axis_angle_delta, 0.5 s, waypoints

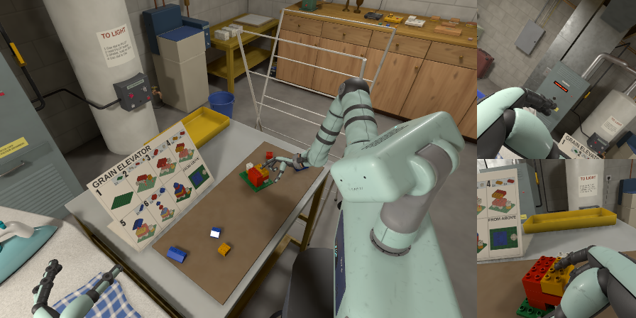R 309 -465 77, 54 57 -62, 74 -67 2, 51, tips 13 -3 105, 19 84 105, 5 37 62. L 505 208 496, 17 -98 -13, -98 -18 3, 81, tips 13 10 103, 18 -89 104, 3 -89 105. Base. Camera 228 335 893, 19 -71 -68, -97 -24 -1

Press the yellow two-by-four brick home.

right position: 0.0 0.1 -2.1; rotation: 0.36 0.91 0.21 1.1; gripper: 4.8; index: -1.0 -0.6 0.0; middle: 0.0 0.0 0.0
left position: 0.0 0.0 0.0; rotation: 0.40 0.91 0.07 0.1
base: 0.0 0.0 0.0
